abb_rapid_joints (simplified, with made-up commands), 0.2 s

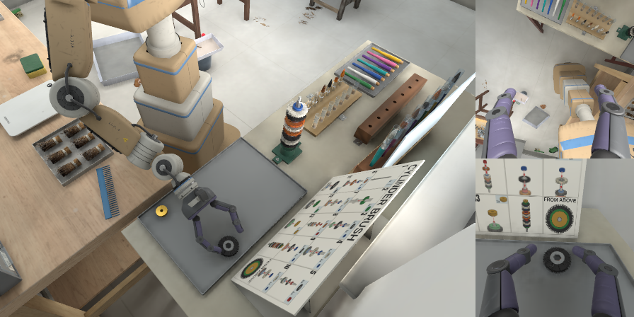R joints 9 45 -33 65 20 -16 152, 505 -585 43, 84 -36 -40, -40 -92 -1, 58, tips 0 -38 146, 0 37 147. L joints 148 -1 -146 66 -79 72 -138, 421 213 479, 0 0 -100, 0 -100 0, 126, tips 0 75 146, 0 -74 147. Torso joints 575. Base. Camera 622 -822 804, -20 51 -83, 93 37 1
T_ROB_R: MoveAbsJ [8.9,45.2,-33.3,65.3,20.2,-15.8,152.4], v10, fine, tool0;
T_ROB_R: g_MoveTo 58.2;
T_ROB_R: Set_thumb [0.0,-37.8,146.2];
T_ROB_R: Set_index [0.0,37.0,146.6];
T_ROB_L: MoveAbsJ [148.1,-0.6,-145.7,65.7,-78.6,72.4,-137.9], v10, fine, tool0;
T_ROB_L: g_MoveTo 126.1;
T_ROB_L: Set_thumb [0.0,74.5,146.0];
T_ROB_L: Set_index [0.0,-74.1,146.5];
Set_torso [574.8];
Set_base [0.0,0.0,0.0];

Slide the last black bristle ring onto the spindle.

T_ROB_R: MoveAbsJ [9.6,44.6,-33.1,63.4,19.8,-15.0,152.4], v40, fine, tool0;
T_ROB_R: g_MoveTo 58.6;
T_ROB_R: Set_thumb [0.0,-38.0,146.2];
T_ROB_R: Set_index [0.0,37.3,146.7];
Set_base [0.1,0.0,0.0];
